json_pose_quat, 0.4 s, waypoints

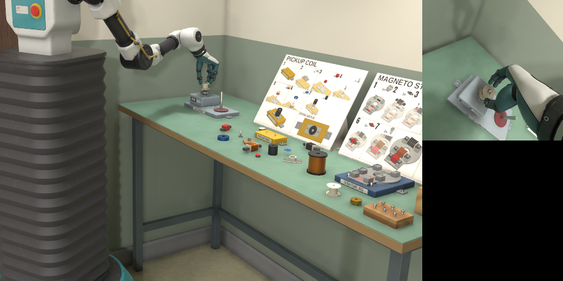R 641 -276 123, 3 3 -100, 94 -33 2, 36, tips 15 21 124, 24 72 126, 7 72 126, -10 43 56, -22 41 51. Base. Camera -1481 -1320 569, 86 41 -29, 44 -90 3
{"arm": {"position": [0.641, -0.276, 0.123], "rotation": [0.002, -0.815, -0.579, -0.021], "gripper": 0.036, "thumb": [0.015, 0.021, 0.124], "index": [0.024, 0.072, 0.126], "middle": [0.007, 0.072, 0.126], "ring": [-0.010, 0.043, 0.056], "little": [-0.022, 0.041, 0.051]}, "base": [0.000, 0.000, 0.000]}

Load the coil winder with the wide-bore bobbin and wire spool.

{"arm": {"position": [0.582, -0.315, 0.163], "rotation": [0.002, -0.716, -0.698, -0.019], "gripper": 0.061, "thumb": [0.015, 0.009, 0.124], "index": [0.024, 0.086, 0.126], "middle": [0.007, 0.086, 0.125], "ring": [-0.010, 0.040, 0.062], "little": [-0.021, 0.039, 0.058]}, "base": [0.000, 0.001, 0.000]}
